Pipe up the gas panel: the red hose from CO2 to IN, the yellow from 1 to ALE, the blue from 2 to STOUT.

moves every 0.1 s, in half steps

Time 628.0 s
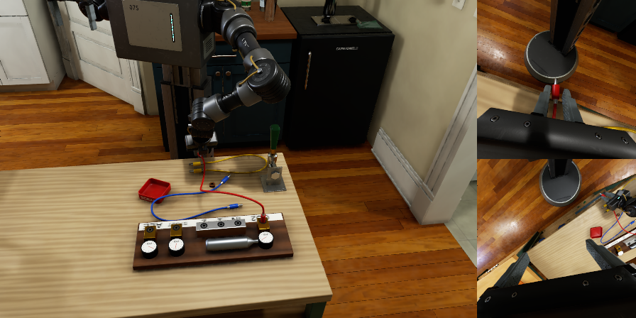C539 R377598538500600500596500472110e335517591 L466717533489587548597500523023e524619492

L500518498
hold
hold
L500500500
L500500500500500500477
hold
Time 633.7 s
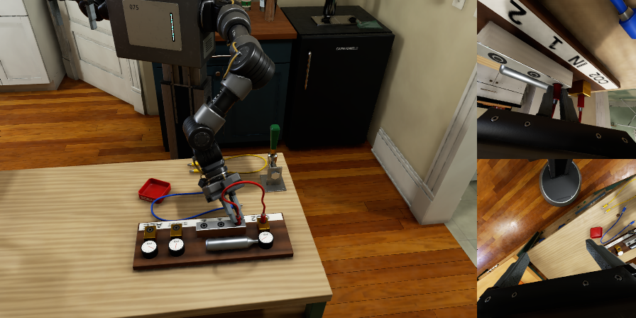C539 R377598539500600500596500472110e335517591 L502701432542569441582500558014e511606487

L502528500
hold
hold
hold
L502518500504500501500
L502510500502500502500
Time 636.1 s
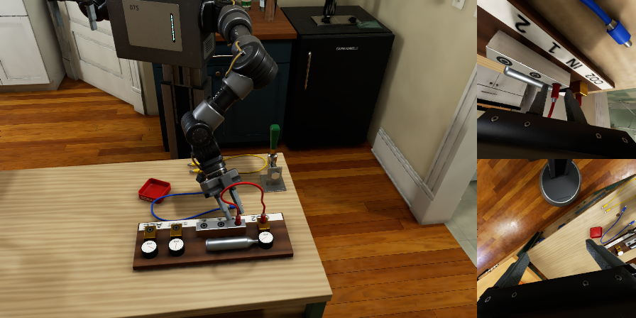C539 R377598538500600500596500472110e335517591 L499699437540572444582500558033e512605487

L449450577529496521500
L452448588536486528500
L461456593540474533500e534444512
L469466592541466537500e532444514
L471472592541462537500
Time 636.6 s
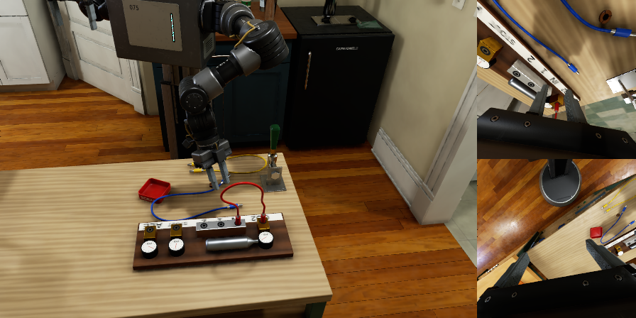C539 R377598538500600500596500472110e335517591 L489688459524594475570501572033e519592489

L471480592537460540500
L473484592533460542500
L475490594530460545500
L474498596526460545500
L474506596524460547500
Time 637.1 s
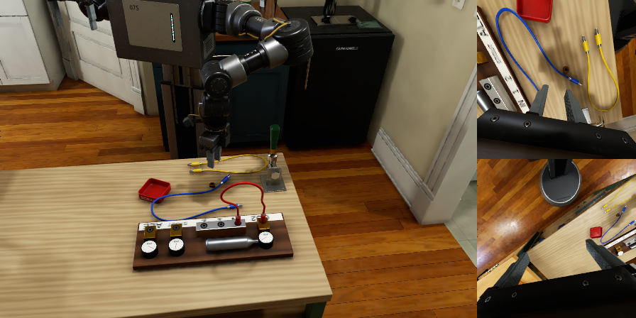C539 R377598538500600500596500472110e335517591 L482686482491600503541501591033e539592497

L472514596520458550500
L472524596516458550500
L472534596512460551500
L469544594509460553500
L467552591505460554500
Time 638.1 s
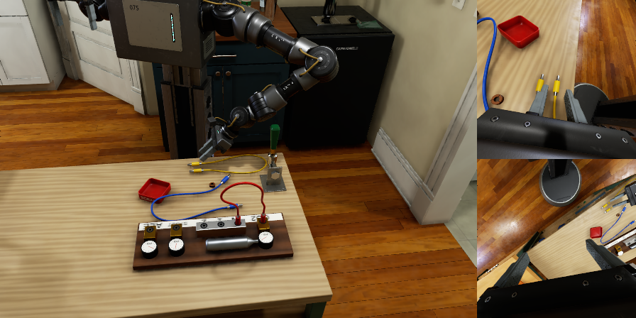C539 R377598538500600500596500472110e335517591 L469708516430571491487500599033e569621527

hold
hold
hold
L488510499500500500493
L476520499
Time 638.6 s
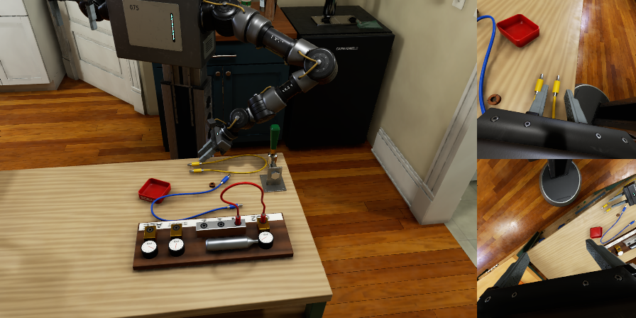C539 R377598538500600500596500472110e335517591 L467709516430571490486500599026e568623526

L472532499
L478538499500498500500
L486532500e478522483
L494522501
L498510500
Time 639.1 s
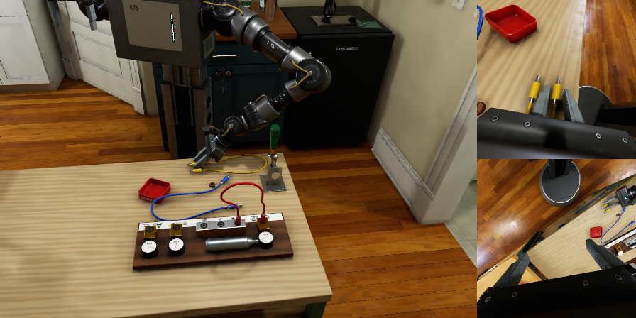C539 R377598538500600500596500472110e335517591 L463716516430571490486500599026e562629521

hold
hold
L500504500500500500475
hold
hold
L500504498500500498500
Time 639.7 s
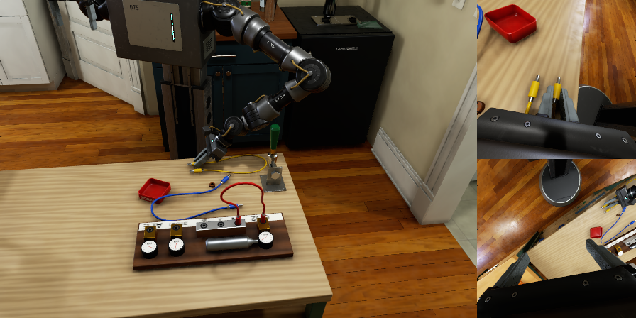C539 R377598538500600500596500472110e335517591 L463716516430570490486500599014e563629522

hold
hold
L502488498
L504468498
L501434496500502496500
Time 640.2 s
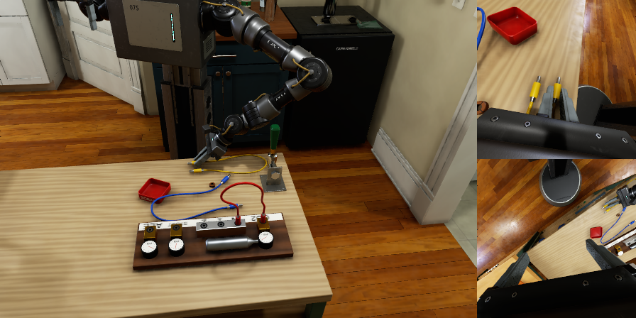C539 R377598538500600500596500472110e335517591 L463714516430571490486500599014e564627522

L498406496501504494500
L489384493501506492500
L483374490503508492500
L478370487503508490500e484422466
L478378485503508488500e472416455
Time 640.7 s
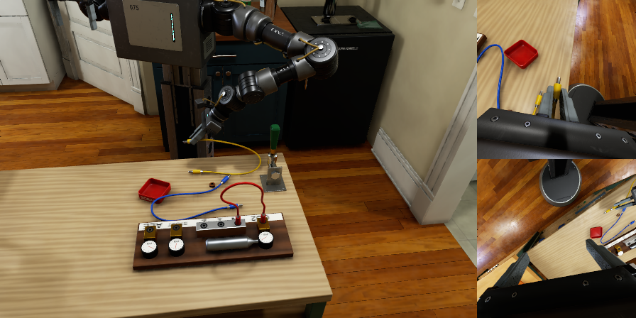C539 R377598538500600500596500472110e335517591 L461685514434575494490500600014e566612520

L483414490501506490500
L489452493
Re500502500 L488474501502504498500e481460480
L488478503502504500500e466422472
L496480497500502498500e463390474
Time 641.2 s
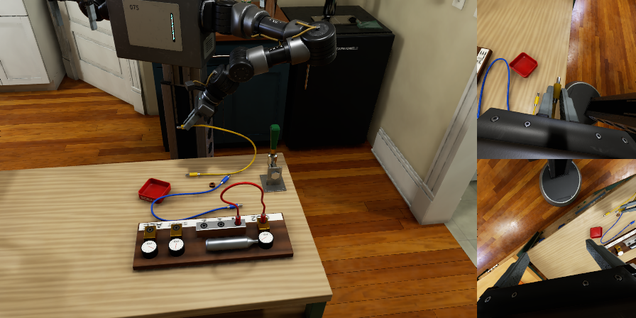C539 R377598538500600500596500472110e335517591 L457672513438578497495499600014e559596512

L499480492e466396484
L499480492500500496500e466414488
L500478496501502496500e471436493
L500476498502504498500e482454500
L498476500502504498500
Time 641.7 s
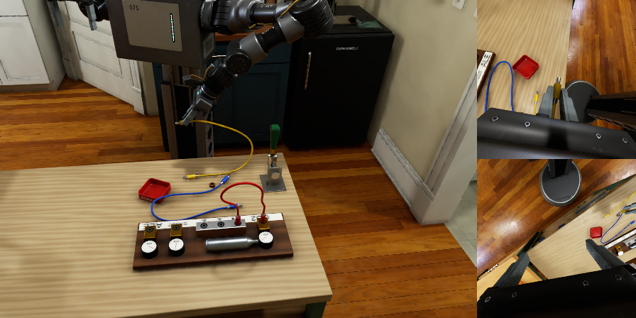C539 R377598538500600500596500472110e335517591 L457666511440580498496499600014e552577510

L496480499
L493482495500500498500
L487458494500502496500e478450505
L479416491499506490500e462406517
L470386486498508486500e463402525
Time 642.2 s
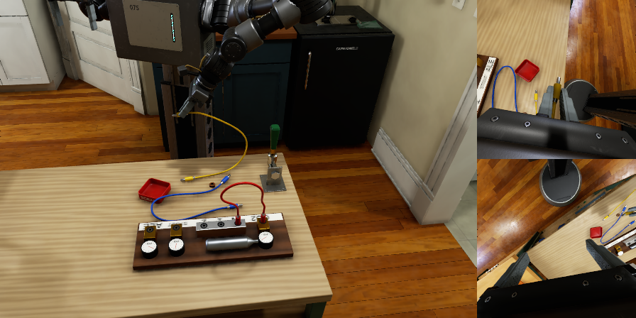C539 R377598538500600500596500472110e335517591 L455656510442582500498499600014e547565512

L466376482498508486500e475430525
L467376474498510484500e478454515
L470380465500512482500e463450509
L470386449499516478500e436432508
L468400433499518474500e412422507
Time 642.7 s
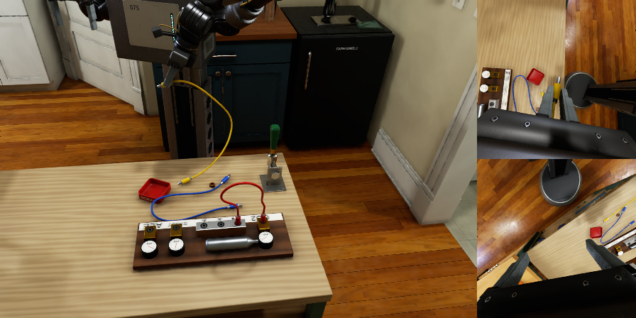C539 R377598538500600500596500472110e335517591 L447625502456590503508500600014e538548516

L469430413496520470500e389430498
L476468390494522468500e372454477
L489514378492522469500e374492455
L501554379492520471500e388528441
L510580386493518475500e406552437
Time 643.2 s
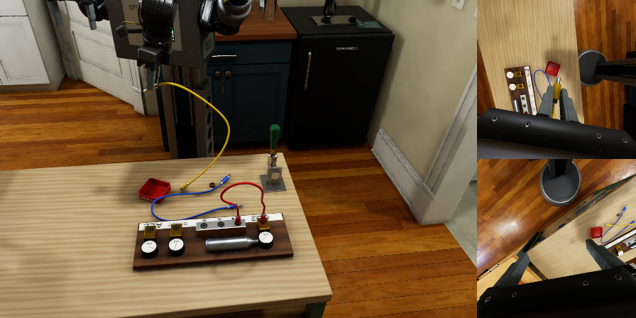C539 R376598538500600500596500472110e335517591 L442620476481598506526499597014e509541509

L517592393491518477500e418568436
L522598401489518477500e422572443
L527600406489518475500e425574451
L533602409486520471500e425572461
L542606412484522470500e433578464
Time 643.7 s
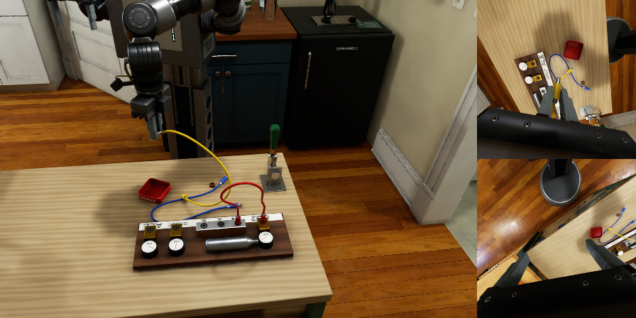C539 R377598538500600500596500472110e335516591 L447643451501600500541499591014e489558496

L554608419480524468500e450576470
L570606429477528464500e472578471
L586602445473532461500e499568476
L601596465471534459500e532562478
L608590481467534462500e558562479
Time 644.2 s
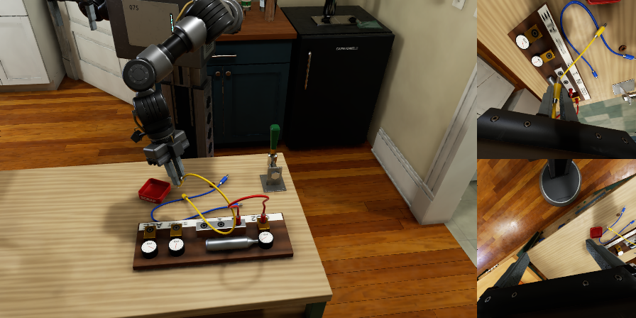C539 R377598538500600500596500472110e335517591 L465669435529593478562500579014e484576489

L609588489465534464500e566564482
L602588492466532468500e565574484
L586586491471528473500e555582487
L563576490475522479500e545584492
L539558491484514486500e528568497
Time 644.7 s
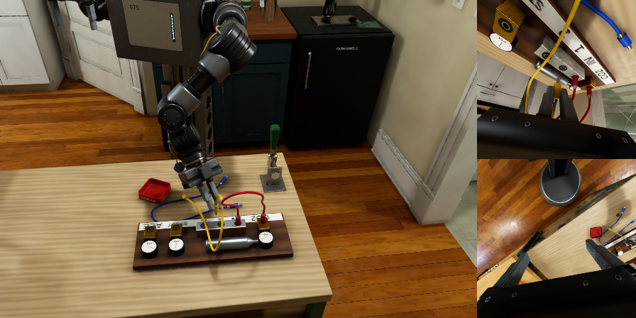C539 R377598538500600500596500472110e335517591 L487689432541574447579500561014e498594485

L519534494491508493500e520544500
Le512518501
hold
L500502502
hold
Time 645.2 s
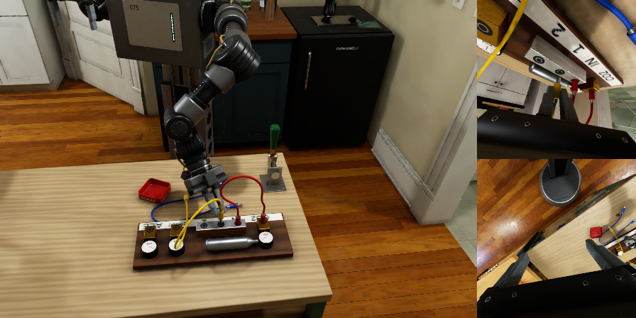C539 R377598538500600500596500472110e335517591 L489694431541571443582500558014e500600485

hold
hold
hold
hold
hold
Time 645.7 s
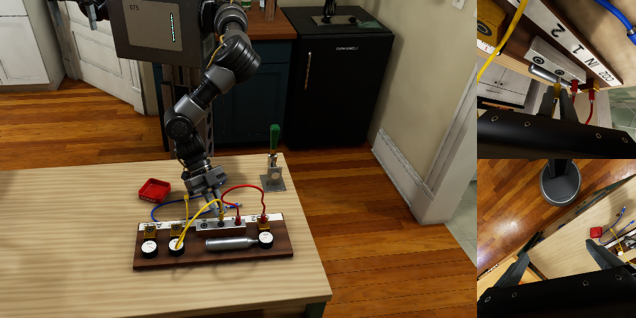C539 R377598538500600500596500472110e335517591 L489694431541571443582500558014e500600485

hold
L500506500498500500500
L500512500
L498518502498500498500
L498518502
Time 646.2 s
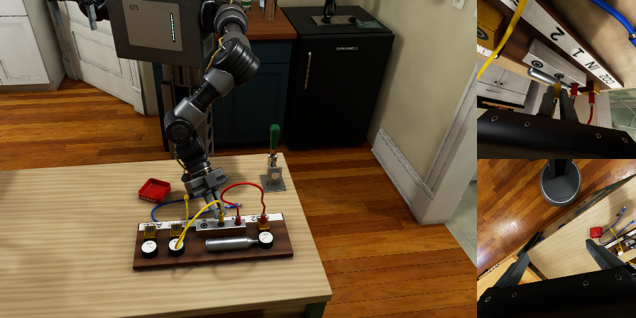C539 R377598538500600500596500472110e335517591 L489697432542570442581500558014e499602485

L498520500
L500518498500500502500e506518501
L500524500e514526500
L502528500502500504500e514526502
L500528500
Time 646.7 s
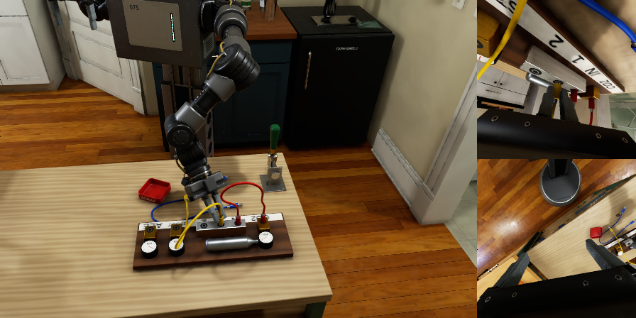C539 R377598539500600500596500472110e335517591 L489700432541570441581501558014e500606485

L500530500506502503500
L500532500
L500526500
L500528500
hold
hold
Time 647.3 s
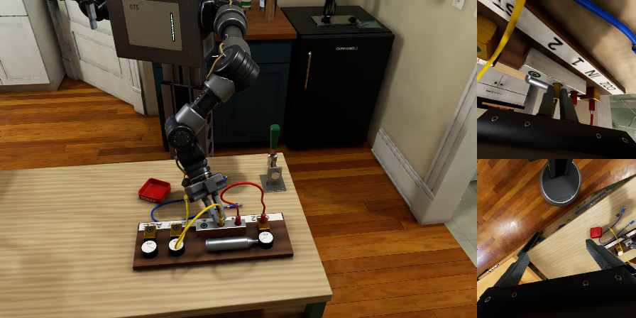C539 R377598539500600500596500472110e335517591 L489701432541569441582500558014e500608485

L502518500504500503500
L502508500502500502500
L502502500
L500498500502500500500
L500496500
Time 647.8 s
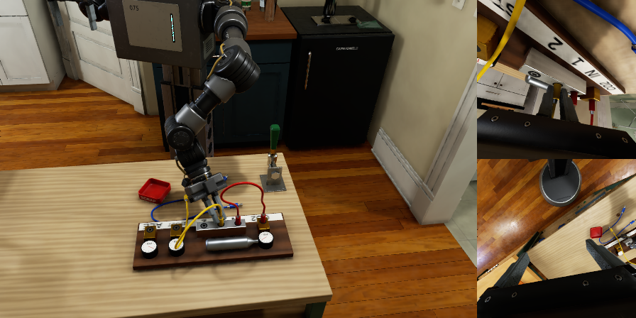C539 R377598538500600500596500472110e335517591 L489701432541570442582500558014e500607485

hold
hold
L500496500500500500519
hold
hold
hold
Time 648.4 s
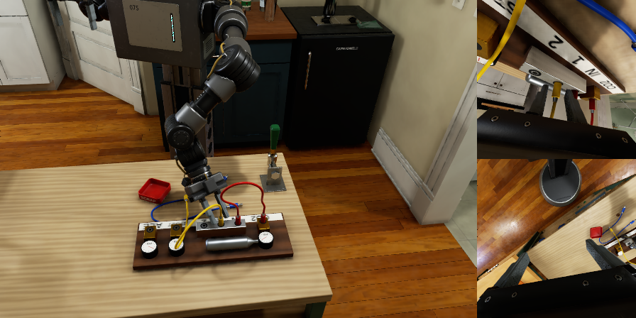C539 R377598538500600500596500472110e335517591 L489700431541570442582500558033e500607485

L500502500
hold
hold
hold
L488494518502500502500
